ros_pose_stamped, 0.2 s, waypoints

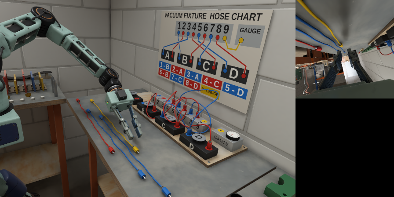R 417 -224 907, -18 -85 -50, 97 -23 3, 23. Base. Camera -4 -705 1287, 66 66 -36, 72 -69 6
pose: {position: {x: 0.4171, y: -0.2235, z: 0.9070}, orientation: {x: 0.683, y: 0.531, z: -0.385, w: 0.322}}
gripper: {position: 0.0234}
base: {forward: 0.0000, left: 0.0000, turn_left: 0.000}

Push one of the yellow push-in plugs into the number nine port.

pose: {position: {x: 0.4079, y: -0.2224, z: 0.9030}, orientation: {x: 0.666, y: 0.539, z: -0.402, w: 0.322}}
base: {forward: -0.0001, left: 0.0000, turn_left: 0.000}
